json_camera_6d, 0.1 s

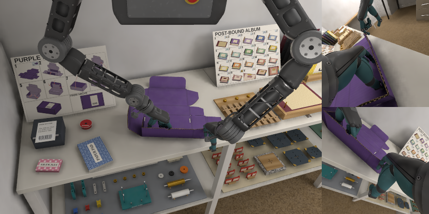R 202 149 1147, -4 71 70, -19 -70 69, 37, tips 15 11 115, 15 84 117, 6 44 74, -10 40 66. L -2 113 1220, -1 76 65, -100 -3 1, 51, tips 14 1 124, 15 -86 125, 7 -43 69, -10 -40 61. Base. Camera 908, 3 -75 -66
{"right": {"position": [0.202, 0.149, 1.147], "rotation": [-0.981, 0.103, -0.164, -0.189, -0.696, 0.693], "gripper": 0.037, "thumb": [0.015, 0.011, 0.115], "index": [0.015, 0.084, 0.117], "middle": [0.006, 0.044, 0.074], "ring": [-0.010, 0.040, 0.066]}, "left": {"position": [-0.002, 0.113, 1.220], "rotation": [-0.025, 0.650, -0.760, -1.000, -0.025, 0.011], "gripper": 0.051, "thumb": [0.014, 0.001, 0.124], "index": [0.015, -0.086, 0.125], "middle": [0.007, -0.043, 0.069], "ring": [-0.010, -0.040, 0.061]}, "base": [0.000, 0.000, 0.000]}

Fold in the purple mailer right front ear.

{"right": {"position": [0.186, 0.130, 1.171], "rotation": [-0.999, -0.010, -0.032, -0.014, -0.752, 0.659], "gripper": 0.035, "thumb": [0.015, 0.013, 0.113], "index": [0.015, 0.082, 0.115], "middle": [0.006, 0.044, 0.075], "ring": [-0.010, 0.040, 0.067]}, "left": {"position": [-0.008, 0.123, 1.229], "rotation": [-0.025, 0.653, -0.757, -0.999, -0.038, 0.000], "gripper": 0.035, "thumb": [0.015, -0.010, 0.125], "index": [0.016, -0.085, 0.127], "middle": [0.007, -0.043, 0.066], "ring": [-0.010, -0.041, 0.058]}, "base": [0.000, 0.000, 0.000]}
